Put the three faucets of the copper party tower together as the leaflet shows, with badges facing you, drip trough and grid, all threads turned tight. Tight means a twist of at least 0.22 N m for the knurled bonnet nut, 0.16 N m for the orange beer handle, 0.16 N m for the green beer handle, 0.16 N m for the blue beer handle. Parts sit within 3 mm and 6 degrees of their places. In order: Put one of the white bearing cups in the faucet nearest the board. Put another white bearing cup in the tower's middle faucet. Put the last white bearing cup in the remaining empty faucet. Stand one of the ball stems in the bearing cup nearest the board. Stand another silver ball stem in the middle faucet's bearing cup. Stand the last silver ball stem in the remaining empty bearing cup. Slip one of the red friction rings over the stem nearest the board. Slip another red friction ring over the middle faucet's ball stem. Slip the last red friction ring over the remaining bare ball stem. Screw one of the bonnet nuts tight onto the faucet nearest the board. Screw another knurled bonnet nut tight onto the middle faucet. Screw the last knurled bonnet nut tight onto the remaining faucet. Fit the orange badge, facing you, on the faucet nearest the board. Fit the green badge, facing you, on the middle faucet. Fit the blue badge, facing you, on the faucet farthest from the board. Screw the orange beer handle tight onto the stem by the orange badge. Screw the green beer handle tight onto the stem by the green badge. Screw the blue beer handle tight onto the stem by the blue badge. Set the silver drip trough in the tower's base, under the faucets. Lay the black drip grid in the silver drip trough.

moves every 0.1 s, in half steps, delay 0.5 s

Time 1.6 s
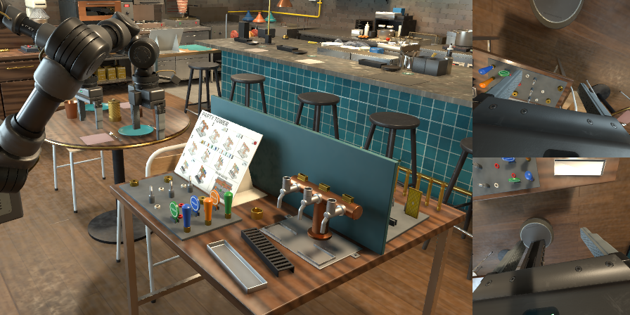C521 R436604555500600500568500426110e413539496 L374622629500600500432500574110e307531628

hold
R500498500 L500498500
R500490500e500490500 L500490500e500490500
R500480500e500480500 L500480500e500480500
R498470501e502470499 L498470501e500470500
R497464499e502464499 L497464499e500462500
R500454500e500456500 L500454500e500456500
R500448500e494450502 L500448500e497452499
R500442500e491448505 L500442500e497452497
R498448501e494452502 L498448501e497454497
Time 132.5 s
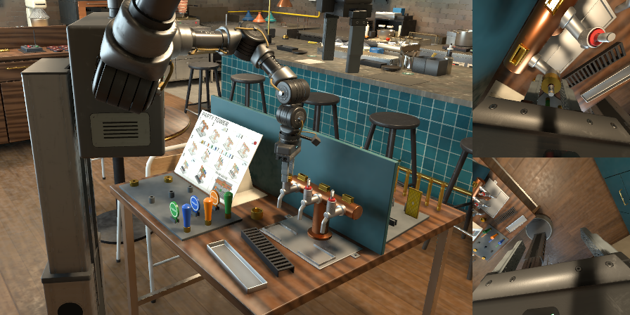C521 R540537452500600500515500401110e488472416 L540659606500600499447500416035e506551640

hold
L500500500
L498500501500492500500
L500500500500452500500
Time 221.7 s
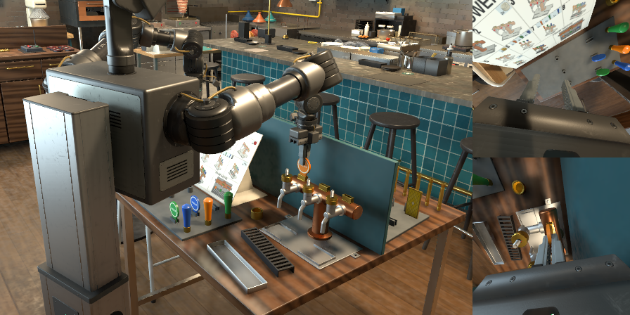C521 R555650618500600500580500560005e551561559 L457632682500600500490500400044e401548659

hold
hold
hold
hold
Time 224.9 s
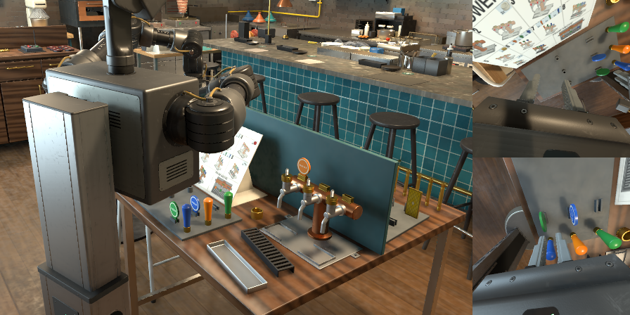C521 R448673614501600500581500559020e499577589 L456632682500600500490500400044e402548658

hold
hold
R502500499
hold
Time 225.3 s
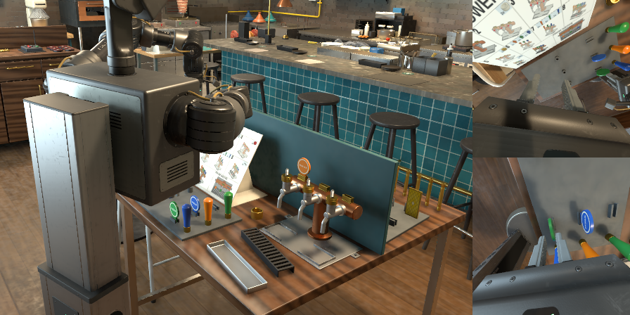C521 R444680613500600500581500559020e495591589 L457632682500600500490500400044e401548658

hold
hold
hold
R500502500
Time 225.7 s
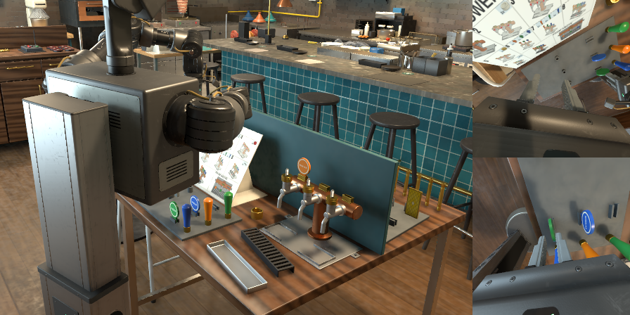C521 R444681613500600500581500559020e495592589 L456632682500600500490500400044e401548658

R502514499
R504526499500498500500
R504540499
R502544499500498500500
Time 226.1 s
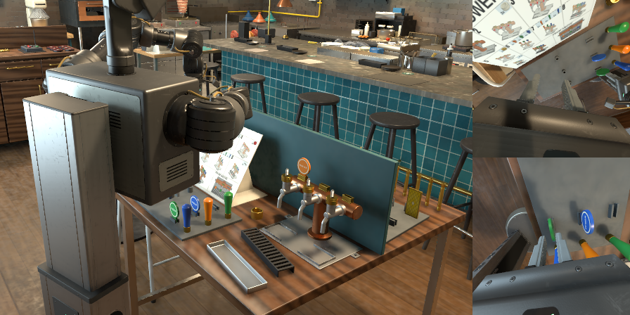C521 R444681613500600500581500559020e495592589 L457632682500600500490500400044e401548658

R501540497
R500528500e498526494
R502514499e501520496
hold
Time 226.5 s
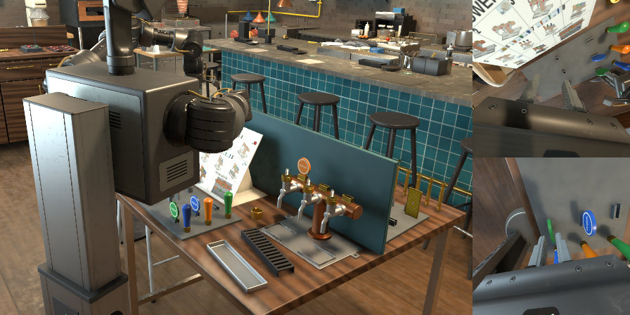C521 R444683613500600500580500559020e495593589 L457632682500600500490500400044e401548658

R499500498
R498500501500500500480
hold
R500500500
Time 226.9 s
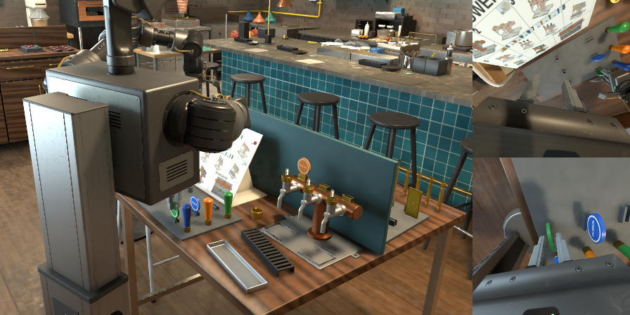C521 R445692613500600500580500560020e494599588 L457632682500600500490500400044e401548658

hold
hold
hold
R500478500
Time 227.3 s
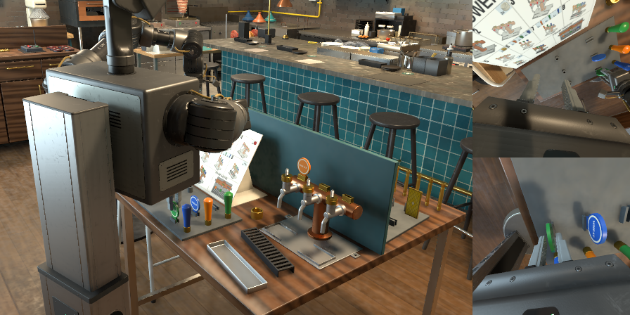C521 R445692613500600500580500560013e494600588 L457632682500600500490500400044e402548659

R502452499
R508422499e520424508
R523404494e525392511
R555394488e551368500 Le500500500
R588400479499500498500e579382484
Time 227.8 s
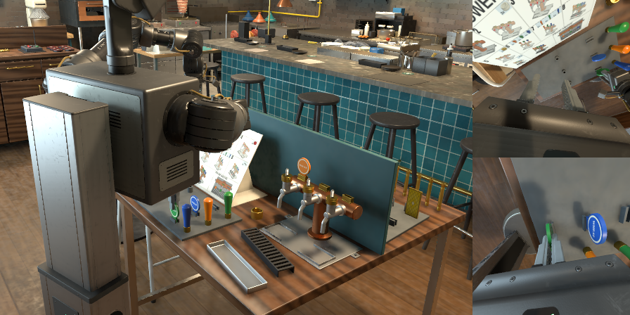C521 R445692613500600500580500560005e494600588 L457632682500600500490500400044e402548659

R618420473e601402468
R635438468499500496500e606414456
R640450466499500496500e609430447
R643452467501500496500e610444438
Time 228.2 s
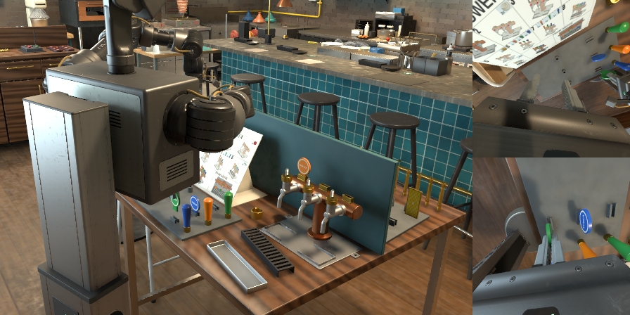C521 R447678613500600500580500560005e497587589 L457632682500600500490500400044e402548659

R639454468501502496500e606456431
R641454468501502496500e599458423
R641454468499500496500e594456414
R641452468501500496500e584460411
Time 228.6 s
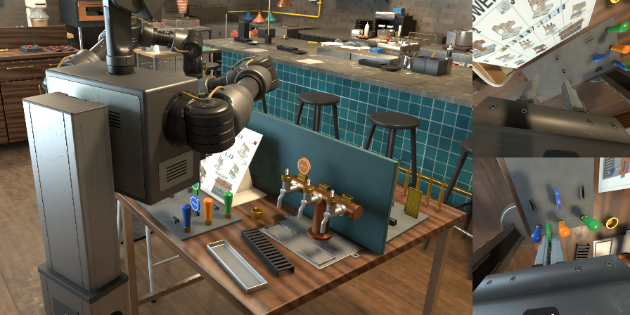C521 R467662608502600501580498560005e515567584 L457632682500600500490500400044e401548658

R639454468501500496500e573464410
R640458472501502496500e565470411
R645462479501502496500
R645470487501500496500
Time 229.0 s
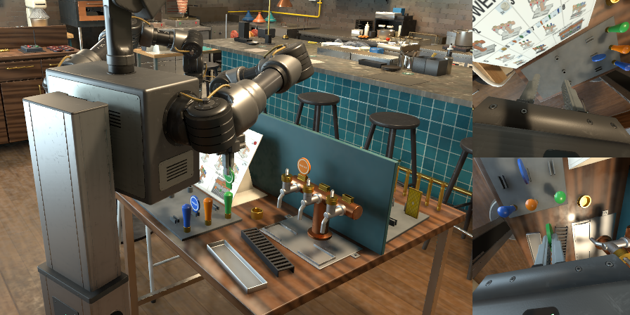C521 R495652602505600501580496560005e537556570 L456632682500600500490500400044e401548659

R645478498501500496500
R643484505501500496500
R630490509e512500479
R608498513501500496500
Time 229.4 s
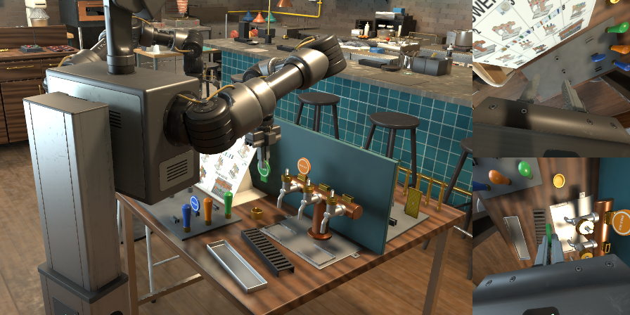C521 R520644596507600502580494560005e553549551 L457632682500600500490500400044e401548659

R573512511
R543526509
R518530504
R505526503
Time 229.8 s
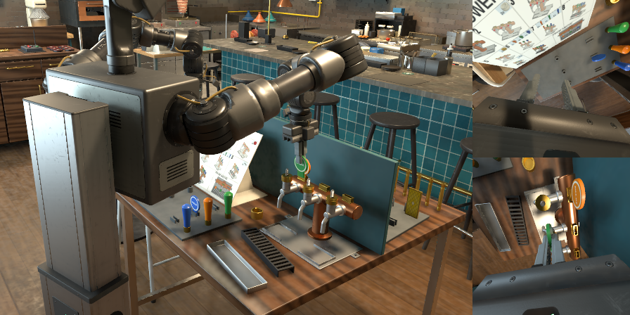C521 R553638594509600502580492559005e561548538 L457632681500600500490500400044e401548659

R498518501
R498510501
R498504501
hold
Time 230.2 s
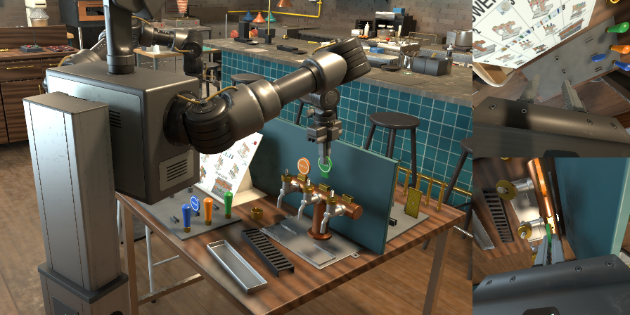C521 R568639596510599502580491559005e563550537 L457632682500600500490500400044e401548659

R500502500
hold
hold
hold
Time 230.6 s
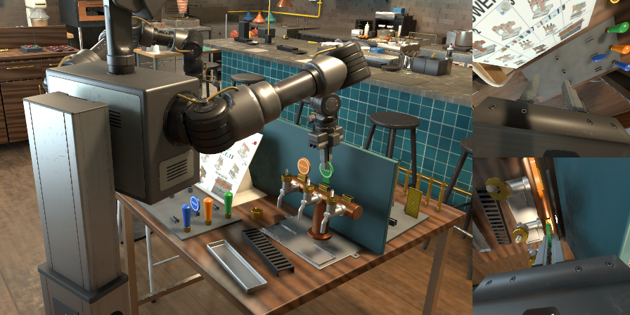C521 R570644596511599502580490559005e563553538 L457632682500600500490500400044e401548659

R497502499
R497506499
R498510501
R498510501
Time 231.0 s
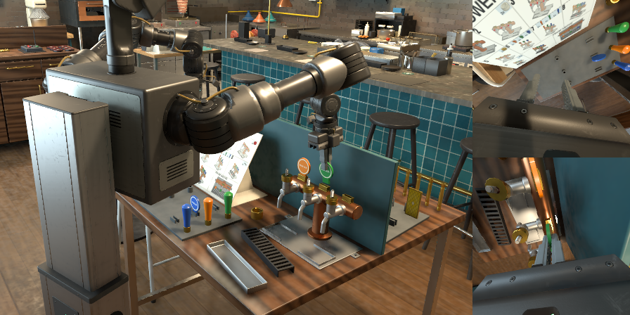C521 R570645596511599502580490559005e563553538 L457632682500600500490500400044e401548659

R496508501
R492504501
R490500501
R490502501
R492504501
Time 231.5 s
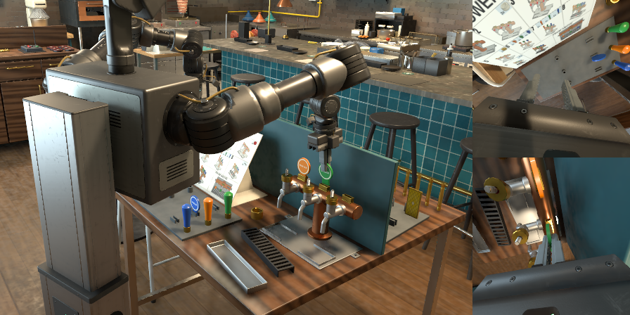C521 R570646597511599502580490559005e563554538 L457632682500600500490500400044e401548659

R495508497
R495506497499500503500
hold
hold
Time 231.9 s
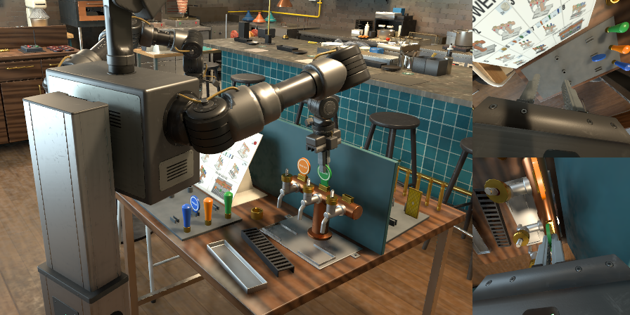C521 R569647597512599502580489559005e563554539 L457632682500600500490500400044e401548659

R501502497497500509500
R506504498497500516500
R508506497496500518500
R508508499497500516500
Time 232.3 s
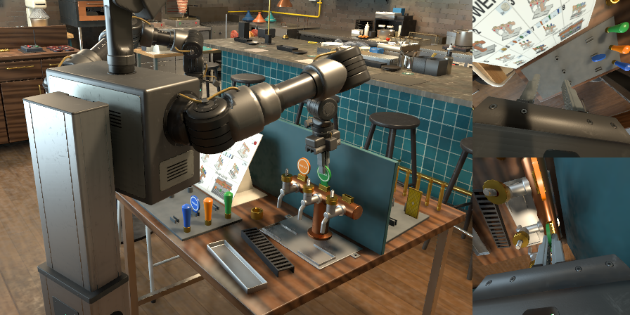C521 R569648597512599503580489559005e563555539 L457632682500600500490500400044e402548659

R504510499
R502510499
R500504500500500500500
R500502500
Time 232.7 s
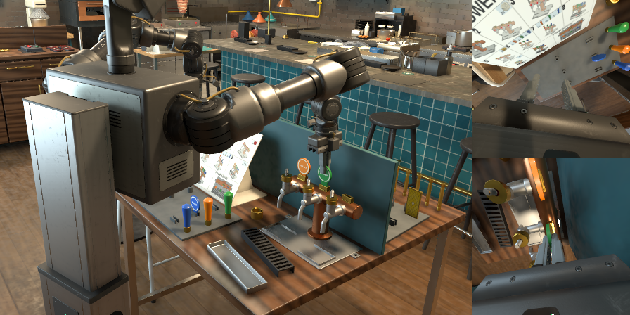C521 R569648597506600501581495559005e563556539 L457632682500600500490500400044e401548659

hold
hold
R499502498500500500515
hold
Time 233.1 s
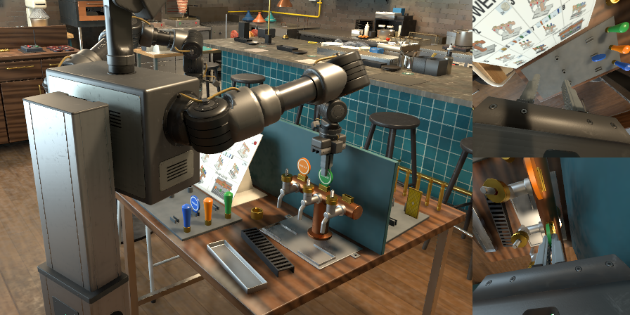C521 R570650597500600500581500559005e564558540 L457632682500600500490500400044e401548659

hold
hold
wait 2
R500488500
R500468500
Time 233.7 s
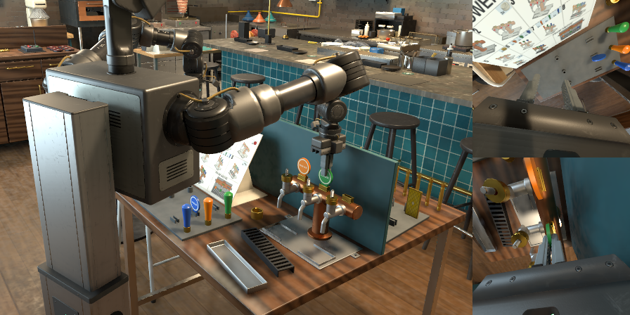C521 R570650597500600500581500559005e564558540 L457632682500600500490500400044e401548659

R498452501
R492448503
R475460506
R449480513
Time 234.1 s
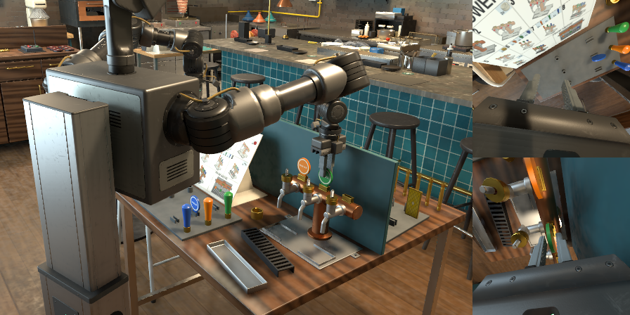C521 R570651597500600500581500559020e564558540 L457632682500600500490500400044e402548659

R421498522
R398504528
R380506532
R368508534e462502557
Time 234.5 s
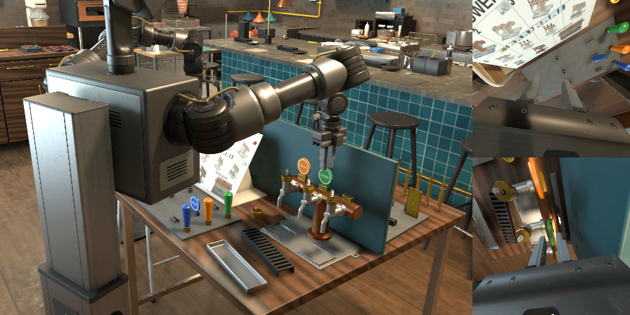C521 R570643597500600500581500559020e563554539 L457632682500600500490500400044e402548659

R363514537e455506566
R365522537e448512570
R367534536e443522574
R370544533
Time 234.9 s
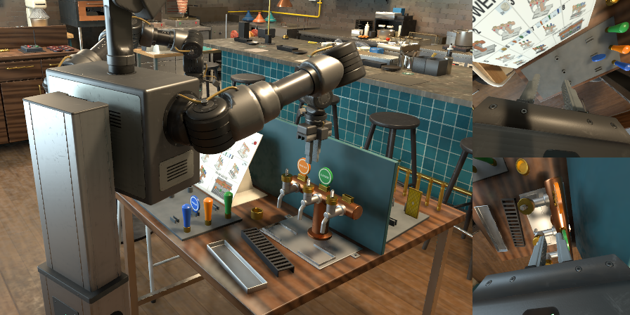C521 R556641601500600500581500559020e560552543 L457632682500600500490500400044e402548659

R372550534
R374556534
R374558534
R374560534e410546566
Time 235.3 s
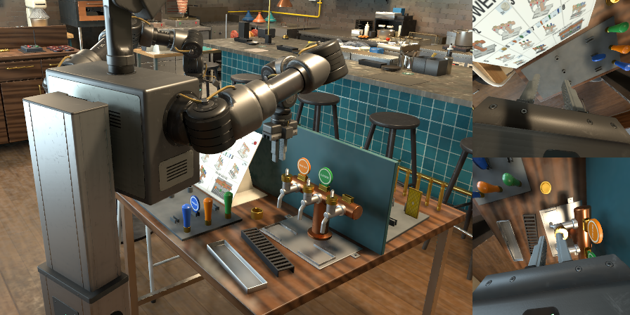C521 R529643608501600500581500559020e552553555 L457632682500600500490500400044e402548659

R375560531e404544560
R378560532
R384558530
R398556528
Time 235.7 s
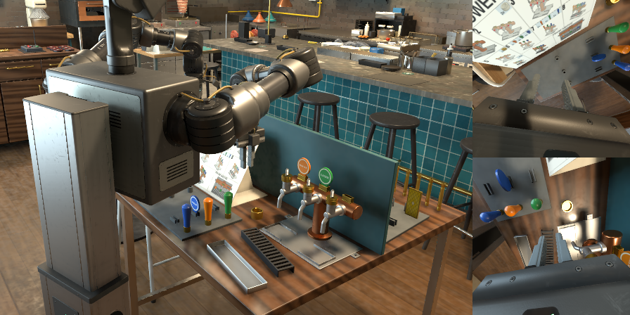C521 R504653615500600500581500559020e538561570 L457632682500600500490500400044e402548658

R426554518
R457556510
R484546503
R498530501
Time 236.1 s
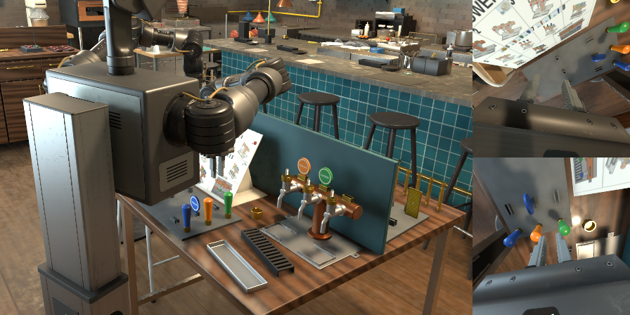C521 R479665622500600500581500559020e518571583 L457632682500600500490500400044e401548658

R500514500
R500504500
hold
hold
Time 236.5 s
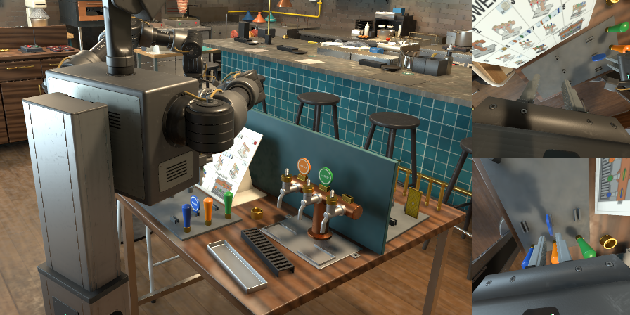C521 R462677626500600500581500559020e502581588 L456632682500600500490500400044e401548658

hold
R500512500
R499526498500498500500
R497540499
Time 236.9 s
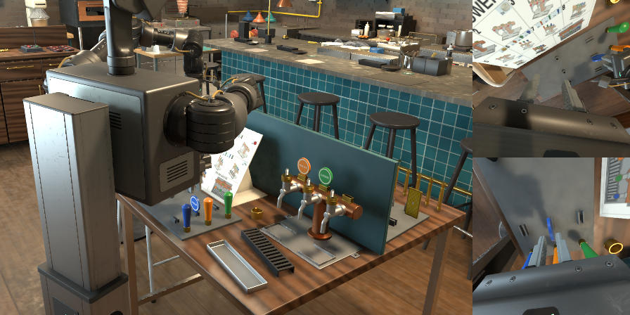C521 R462681626500600500581500559020e501584589 L457632682500600500490500400044e401548658

R499546498500498500500
R500540500e487520500
R500530500e491514499
R500514500
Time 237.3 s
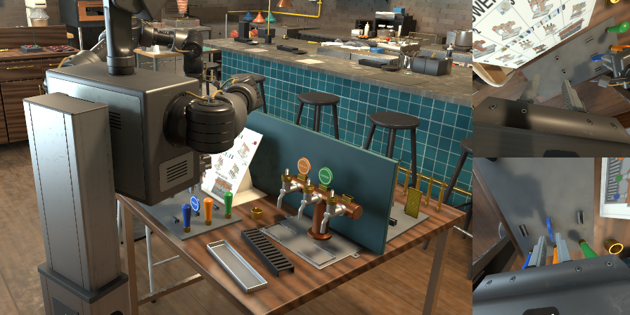C521 R462681626500600500581500559020e501585589 L457632682500600500490500400044e401548658

hold
hold
R500498500500500500480
hold
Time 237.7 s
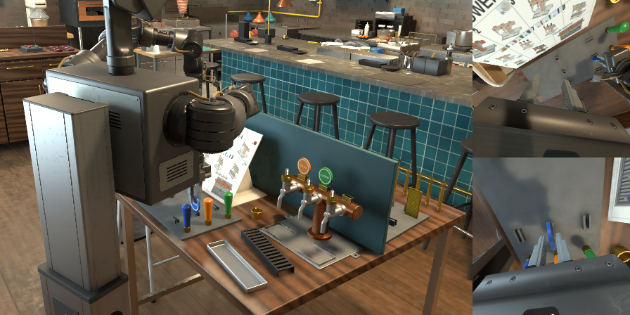C521 R462690626500600500580500560020e499590588 L457632682500600500490500400044e401548658

hold
hold
hold
hold
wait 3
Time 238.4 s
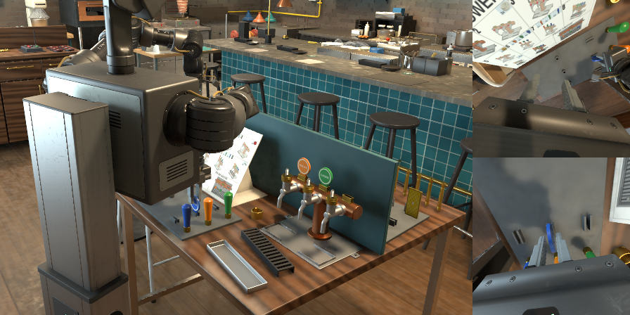C521 R462692626500600500580500560020e499591588 L457632682500600500490500400044e402548659

hold
R501480497
R503454497
R513428496
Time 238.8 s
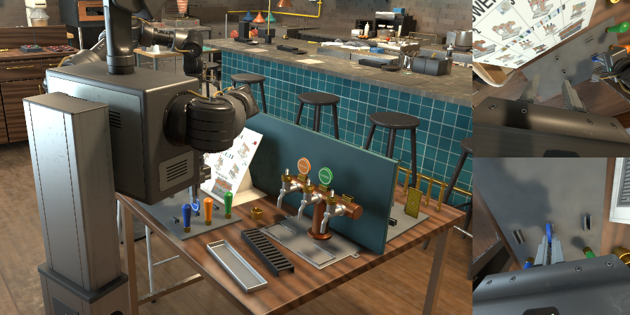C521 R462692626500600500580500560005e499591588 L457632682500600500490500400044e401548658

R530412488
R561410475499500498500
R591420463e595428470
R614428456499500498500
R623430451499500498500
